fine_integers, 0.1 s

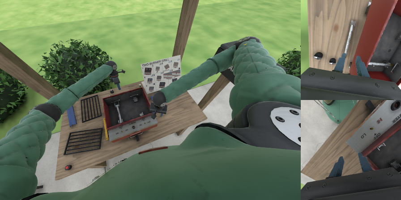R 421 -202 207, 2 -1 -100, 53 85 0, 45. L 820 15 175, -23 -1 -97, -97 -2 23, 31. Base. Head -21 56. Camera 134 -30 891, 52 -20 -83, -36 -93 0
42075,-20176,20671,8658,30017,-21,4457,82033,1506,17475,21200,-20709,-2436,3107,0,0,0,-3723,9692

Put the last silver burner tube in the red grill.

42024,-20110,20714,8658,30020,-22,4457,82526,1386,12084,20878,-21123,-2450,3107,7,-10,-6,-3706,9681
